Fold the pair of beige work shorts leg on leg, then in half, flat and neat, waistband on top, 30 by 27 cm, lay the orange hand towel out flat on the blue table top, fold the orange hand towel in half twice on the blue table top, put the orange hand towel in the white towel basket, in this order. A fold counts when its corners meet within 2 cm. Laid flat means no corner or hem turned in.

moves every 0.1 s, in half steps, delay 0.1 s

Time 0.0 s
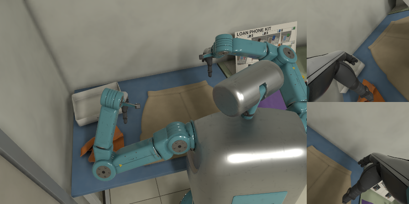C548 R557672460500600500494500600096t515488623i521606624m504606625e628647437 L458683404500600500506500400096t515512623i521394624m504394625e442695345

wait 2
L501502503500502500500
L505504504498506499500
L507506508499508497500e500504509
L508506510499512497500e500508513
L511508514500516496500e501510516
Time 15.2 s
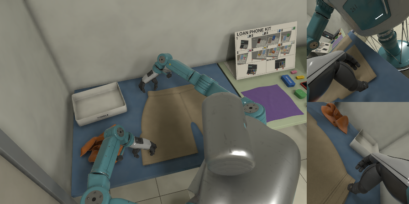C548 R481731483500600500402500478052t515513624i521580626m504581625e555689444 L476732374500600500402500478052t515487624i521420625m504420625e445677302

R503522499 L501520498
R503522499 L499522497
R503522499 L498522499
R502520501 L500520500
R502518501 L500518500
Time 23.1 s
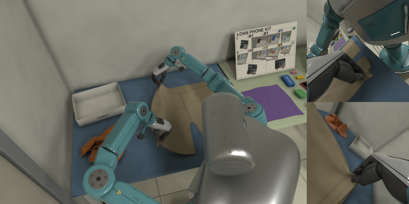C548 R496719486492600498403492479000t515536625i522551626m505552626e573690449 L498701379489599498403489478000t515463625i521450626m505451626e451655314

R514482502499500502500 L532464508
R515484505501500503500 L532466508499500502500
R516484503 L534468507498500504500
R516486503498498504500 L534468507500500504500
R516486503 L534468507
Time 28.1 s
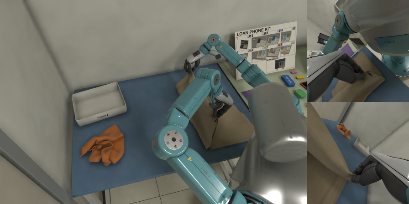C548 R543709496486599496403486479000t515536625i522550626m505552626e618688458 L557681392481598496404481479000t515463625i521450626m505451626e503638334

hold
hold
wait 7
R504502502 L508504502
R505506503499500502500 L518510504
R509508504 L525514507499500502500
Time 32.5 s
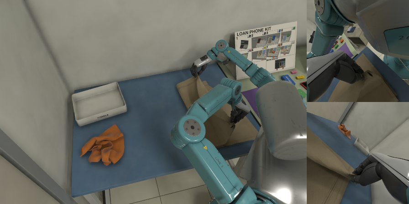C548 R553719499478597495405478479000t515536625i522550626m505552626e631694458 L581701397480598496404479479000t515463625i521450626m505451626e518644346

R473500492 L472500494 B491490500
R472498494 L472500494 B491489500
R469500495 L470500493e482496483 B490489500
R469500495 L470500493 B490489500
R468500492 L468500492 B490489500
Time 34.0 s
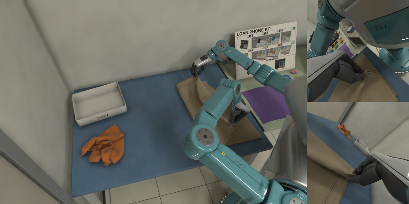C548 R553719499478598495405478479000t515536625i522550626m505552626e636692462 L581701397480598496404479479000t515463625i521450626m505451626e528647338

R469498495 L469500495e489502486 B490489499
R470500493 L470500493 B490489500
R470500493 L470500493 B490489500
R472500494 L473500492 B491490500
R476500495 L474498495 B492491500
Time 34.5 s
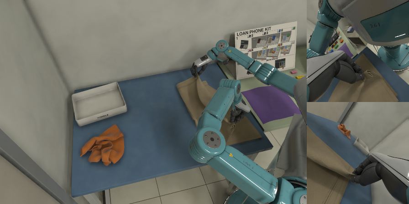C548 R554719499478597495405478479000t515536625i522550626m505552626e637691462 L581701398480598496404479479000t515463625i521450626m505451626e532648336

R474500495 L476500495 B492492500
R478500494 L478500494 B493492500
R480498495 L481500493 B494492500
R482500496 L482500496 B494493500
R484500497500498500500 L486500498 B495495500
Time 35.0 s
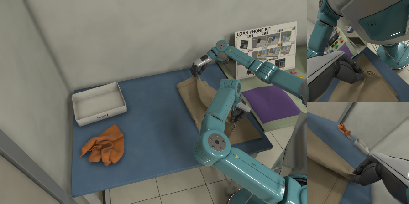C548 R553719499478597495405478479000t515536625i522550626m505552626e637688462 L581701398480598496404479479000t515463625i521450626m505451626e535649334

R488498497 L488500497 B496496500
R488500497 L488500497500498500500 B496496499
R492502498 L490500498 B497497499
R496498500 B498498500
R496498500 L496500498
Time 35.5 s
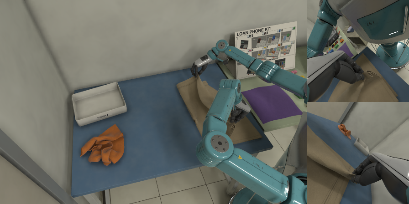C548 R554719499478597495405478479000t515536625i522550626m505552626e637686461 L581700398480598496405479479000t515463625i521450626m505451626e538650333

hold
hold
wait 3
R502502501 L506504501
R504504500 L512510503499500502500
R506504501 L516516503
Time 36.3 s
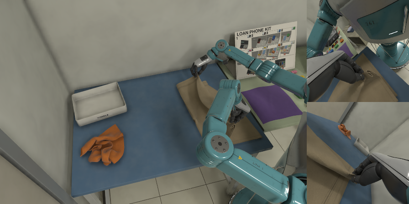C548 R553720499478598495405478479000t515536625i522550626m505552626e637686461 L582701398480598496405479479000t515463625i521450626m505451626e538650334

R505506503 L518516504498500504500
R507506503 L521518503
R508508502499500502500 L522520506501500503500
R508508502 L524522505500500504500
R508510502 L526522505
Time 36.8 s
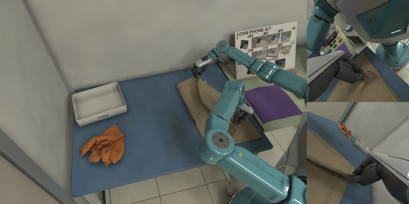C548 R555721500478597495405477479000t515536625i522550626m505552626e639688462 L587706399477597495405477479000t515463625i521450626m505451626e540651338

R510510502 L528524506498500504500
R511510501 L528526506498500504500
R510510502 L528526506500500504500
R510510502 L531528505500500504500e517498521
R508512502499500502500 L531528505500500504500e520498524
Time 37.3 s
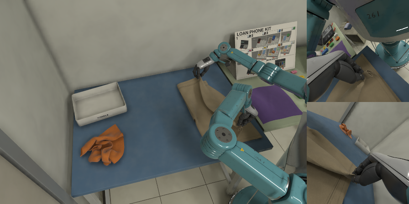C548 R558724500478597495405477479000t515536625i522550626m505552626e642691462 L594713400473596494406473479000t515463625i521450626m505451626e544652344

R510512502 L530528507500500504500
R510512502 L530530507498500504500e517518525
R510512502 L530528507498500504500e516530527
R510512502 L530528507500500504500e511538523
R508514502499500502500 L530528507e513542524
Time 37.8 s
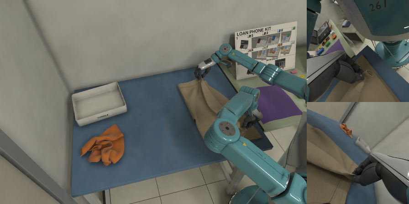C548 R560727500477597495405476479000t515536625i522550626m505552626e644693463 L602720402469595493407469479000t515463625i521450626m505451626e548657350

R508512502 L528528506500500504500e514540522
R508512502 L528526506e515540520
R508512502 L526526505498500504500e519542522
R508510502 L524524505e517542516
R508510502 L524524505501500503500e518542517
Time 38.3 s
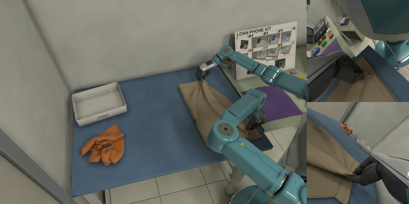C548 R562730501476597494405475479000t515536625i522550626m505552626e646695463 L608727403466594492408465480000t515463625i521450626m505451626e552668355

R508510502499500502500 L522522506501500503500e517540515
R505510503 L520520505e519534515
R505508503 L518518504499500502500e517528512
R504506500 L516516503501500503500e516524509
R504506502 L514514504501500503500e516520509
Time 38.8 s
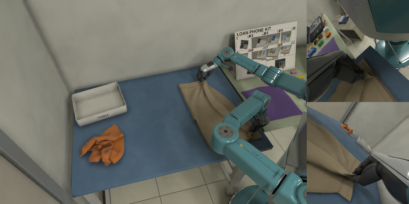C548 R564733501475597494406474479000t515536625i522550626m505552626e648697463 L614733405464593492409464480000t515463625i521450626m505451626e557677358

R502504501502500501500 Le509512504
hold
L500500500
hold
hold
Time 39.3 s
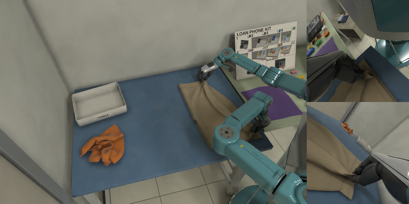C548 R564734501475597495406474479000t515536625i522550626m505552626e648697462 L615734405464593492410463479000t515463625i521450626m505451626e558678359

R501502498 L501504498
R502506496 L503506495
R502508496 L504508495
R501508498 L503508497
hold
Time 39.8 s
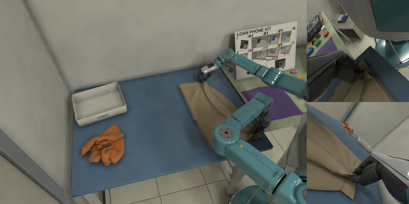C548 R564735501475597495406474479000t515536625i522550626m505552626e649698462 L616736404464593492410463479000t515463625i521450626m505451625e558679359

R501502498 L501502498
L501500498
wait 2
Rt505536482i497477488m500490493 Lt505464482i497522489m500509494
Rt502514493i499500499m499505498 Lt502487494i500500499m499493499
Rt501488499i500521500m499522499 Lt500514500i500478502m499474502
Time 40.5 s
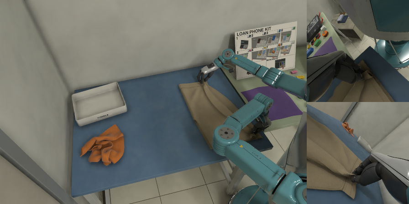C548 R565735501475597495406474479001t515536625i521551626m504553626e649698462 L616736404464593492409463479000t515463625i522449626m506450625e558679359

Rt501476500i500527500m500526500 Lt500525500i499473500m499472501
Rt500471501i500526498m500522500 Lt500528500i499476499m499478499
Rt500484500i500514499m500510500 Lt500515499i500487498
Rt500496500i500504500m500503500 Lt500504500i500495499m500497499
hold
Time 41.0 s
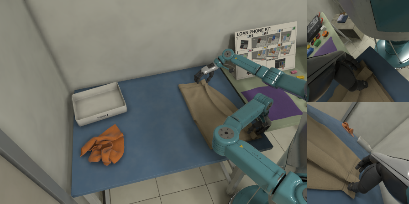C548 R565735501475597495406474479054t515512624i521581625m504581625e649698462 L616736404464593492409463479052t515487624i521420625m504420625e558679359

Ri500499500
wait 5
R502498501 L502496501
R505490503 L504490500
R508482502 L508482502
R506476501499500497500 L507476503499500497500
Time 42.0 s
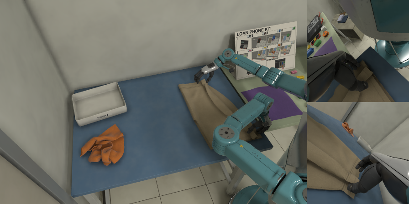C548 R565734501475597495406474479052t515513625i521580625m504581625e650698463 L616735404464593492410463479052t515487625i521420625m504420625e558678359

R506474501500500496500 L505472504501500494500
R502470501502500492500 L503470503502500492500
R503466499502500492500 L502466505502500492500
R501464498502500492500 L502464505502500490500
R503466497502500490500 L499466506502500490500e491482496
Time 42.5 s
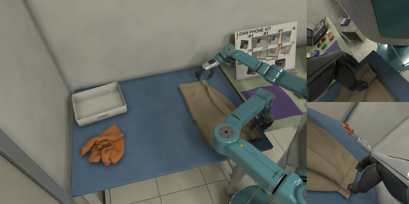C548 R567726501480598495404479479052t515513625i521580625m504581625e650694464 L618727405469595493407468479052t515487625i521420625m504420625e557676359

R502468496502500490500 L499466506502500490500e491470496
R500468496502500492500 L500466509502500492500e493462497
R500470496501500494500 L500468509502500492500e495462497
R500474496503500495500 L498474508502500492500e494470495
R499478497503500495500 L497478507501500494500
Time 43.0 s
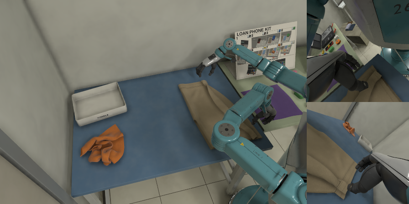C548 R567718500487599497403487478052t515513625i521580625m504581625e649689465 L618718407477597495405476479052t515487625i521420625m504420625e555668358

R499486497 L500484504502500496500
R499494497499500497500 L499494502501500498500
hold
R500500500 L500500500
hold
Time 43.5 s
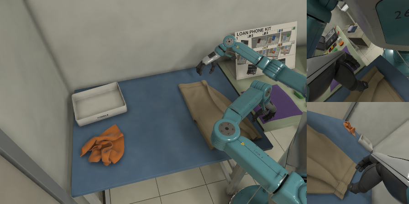C548 R567716499490599498403490478052t515513625i521580625m504581625e648687466 L618715408480598496405479479052t515487625i521420625m504420625e555667357

R502500496t500497500i500503500m500503500 L499500502t500502500i500498500m500498500
R507500481502500496500t500491500i500509500m500508500 L490500508500500496500t500508500i500492500m500492500
R513500462503500493500t500490500i500510500m500509500 L477502516502500490500t500510500i500490500m500490500e487504490
R518502447502500490500 L468502523504500486500e483500485
R520504437501500487500 L461502526505500485500e483508485
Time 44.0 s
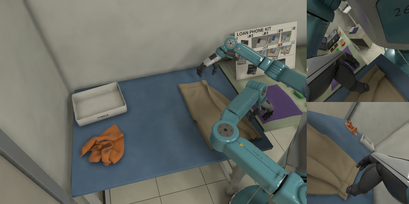C548 R570716492494600499403494478071t515504625i521590625m504589625e653690466 L614716411485599497403485479070t515496625i521410625m504410625e552668356

R522508433502500486500 L460506530504500482500e484524486
R522510433502500486500 L459508532505500480500e488532488
R519510434502500486500 L460512530505500480500e490528489
R519512439501500483500 L461514526505500480500e490522489
R517518444502500481500 L465518524506500478500e492528490
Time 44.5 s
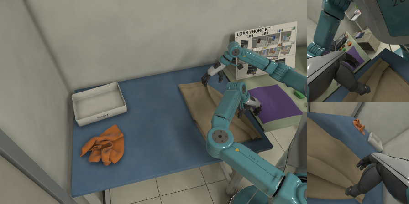C548 R575718475508600502403508479072t515503625i521591625m504590625e659694467 L605718419503600501402503479072t515497625i521410625m504409625e549674352

R513520453504500482500 L471520520506500477500
R510520463504500482500 L477522516506500478500
R507522475503500484500 L482524511505500480500e498532490
R503526484502498486500 L489526506504500482500e497524492
R500530491501498489500 L495530502503498488500e497520492
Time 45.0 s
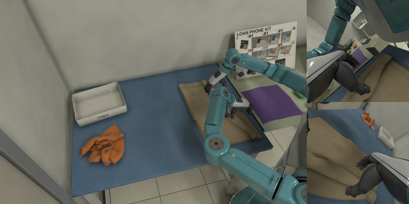C548 R578724467523597506405523479072t515503625i521591625m504590625e657695466 L600724423523597505405523479072t515497625i521409625m504409625e548683350

R499536497501500494500 L497538501501500494500e503520495
R500542500 L500542500
R500542500 L502542501500500500500
R499536502 L500536500
R500522500 L500520500
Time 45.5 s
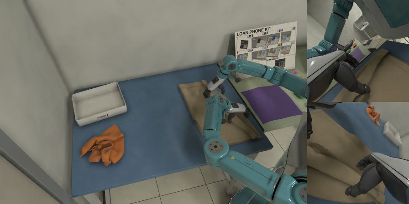C548 R578733466526596506406526479072t515503625i521591625m504590625e657698465 L600733423525597505406526479072t515497625i521409625m504409625e549688350

L500508500
hold
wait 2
R506500501 L504500502
R512500503 L510500502
R515500505 L514500502
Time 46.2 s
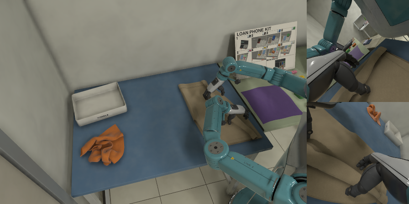C548 R579735466525597506406526479072t515503625i521591625m504590625e658699465 L600735423525597506406526479072t515497625i521409625m504409625e550689350

R518500504 L514500502
R520500505 L516500503
R520500505 L518500504
R522500506 L520500505
R524500505 L520500505
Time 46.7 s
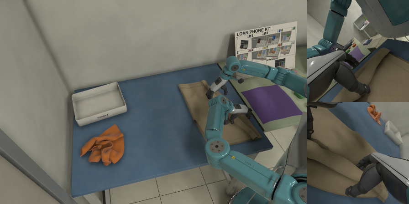C548 R584735468525597506406526479072t515503625i521591625m504590625e663698465 L604735424525597506406526479072t515497625i521409625m504409625e552690351

R526500505 L522500506
R526500505 L524500505
R528500506 L524500505
R528500506 L524500505
R527500508 L525500507
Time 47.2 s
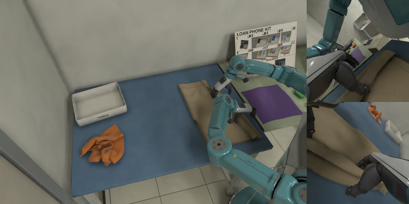C548 R591735469525597506406526479072t515503625i521591625m504590625e671697466 L610735425525597506406526479072t515497625i521409625m504409625e554690354

R528502506 L528500506
R530500507 L528500506e510494511
R530500507 L526500505e510494511
R528500506 L528498506e513496510
R530498507 L530498507
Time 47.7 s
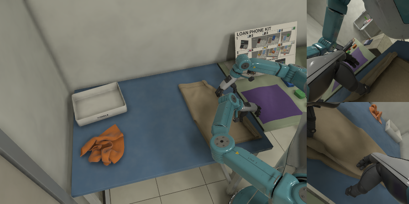C548 R599735471525597506406526479072t515503625i521591625m504590625e678696467 L617735427525597505406526479072t515497625i521409625m504409625e558689357

R532496508 L532498508
R532494508 L532496508
R528492506 L526492505
R520490505 L522488506
R512486503 L515486505t500500499
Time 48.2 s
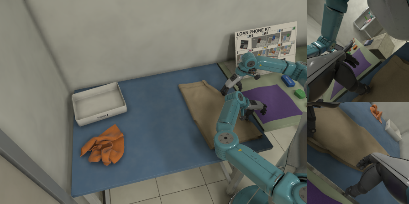C548 R606733472525597506406526479072t515503625i521591625m504590625e686692467 L625733428525597505406526479072t515497625i521409625m504409625e562688359

R508484502 L510484502
R506482501 L506480501
R504478502 L504478500
R504476502 L504478502
R502476501 L504476502
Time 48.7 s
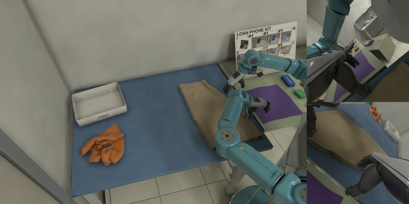C548 R608729473525597506406526479072t515503625i521591625m504590625e687691467 L627729429525597506406526479072t515497624i521409625m504409625e562686360

R502478501 L502476501
R502478501 L501478498e495482502
R500480500 L500480500
R500482500 L500482500
R500488500 L500488500
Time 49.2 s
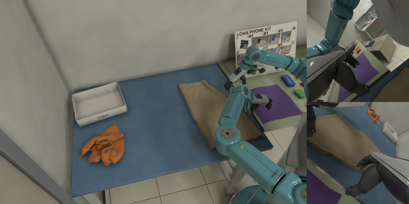C548 R608723473525597506406526479072t515503625i521591625m504590625e686689467 L628723429525597506406526479072t515497624i521409625m504409625e561682361

hold
hold
hold
R490500507499500502500
R480500515
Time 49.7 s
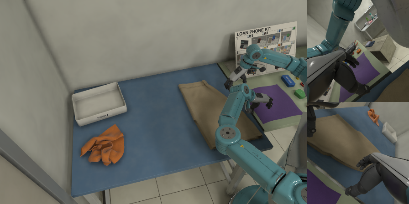C548 R608722474525597506406526479072t515503625i521591625m504590625e685689468 L628722429525597506406526479072t515497624i521409625m504409625e561682361

R470502522499500502500
R467502524500500504500
R463502527500500504500
R460500530500500504500
R456502533500500504500
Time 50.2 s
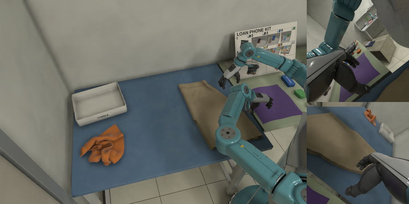C548 R600722479522597505405523479072t515503625i521591625m504590625e678691468 L628722429525597506406526479072t515497624i521409625m504409625e561682361

R454504534500500504500
R452504533499500506500
R451506535499500506500
R453506536499500506500
R453506536500500504500
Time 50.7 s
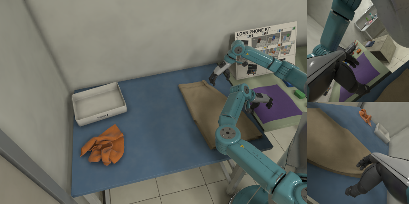C548 R586723489518598503404518479072t515503625i521591625m504590625e662692468 L628722429525597506406526479072t515497624i521409625m504409625e561682361

R451508535500500504500
R451508535499500506500
R451510535
R452514533
R454520529
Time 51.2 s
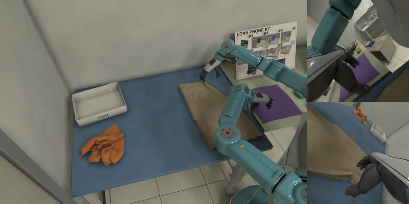C548 R573726498514599502403514478072t515503625i521591625m504590625e645687465 L628722429525597506406526479072t515497624i521409625m504409625e561682361

R464524525502500501500
R482528516
R497532507
R507534503502500501500
R510532502
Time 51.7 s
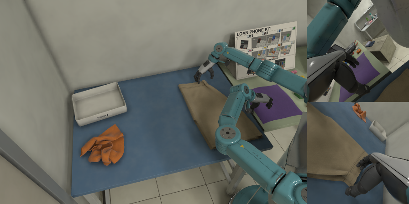C548 R569733502514599503403514478072t515503625i521591625m504590625e636685462 L628722429525597506406526479072t515497624i521409625m504409625e561682361

R506520501
hold
hold
hold
R506500501
R510500502
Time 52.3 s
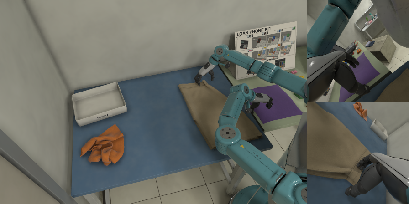C548 R570736502514599503403514478072t515503625i521591625m504590625e639688462 L628722429525597506406526479072t515497624i521409625m504409625e561682361

R514500504
R514500502
R516502503
R518500504
R520500505
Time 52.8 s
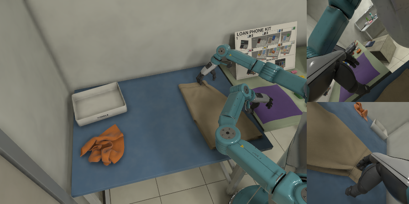C548 R574736503514599503403514478073t515503625i521591625m504590625e643689464 L628722429525597506406526479072t515497624i521409625m504409625e561682361

R520502505
R520502505
R522500506
R523500506
R522500506m501500500
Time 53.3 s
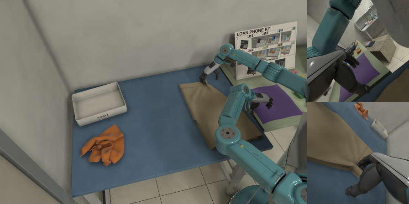C548 R579736504514599503403514478073t515503625i521591625m504591625e649691465 L628722429525597506406526479072t515497624i521409625m504409625e561682361

R522500506
R524500505
R526496505
R524490505
R518486504
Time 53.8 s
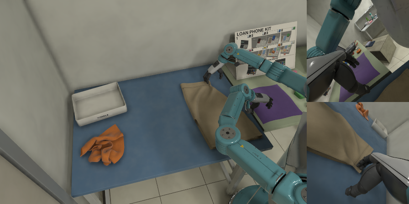C548 R585736506514599503403514478073t515503625i521591625m505591625e655692467 L628722429525597506406526479072t515497624i521409625m504409625e561682361

R508486502
R502486501m499500500
R501484498
R501482498
R500480496
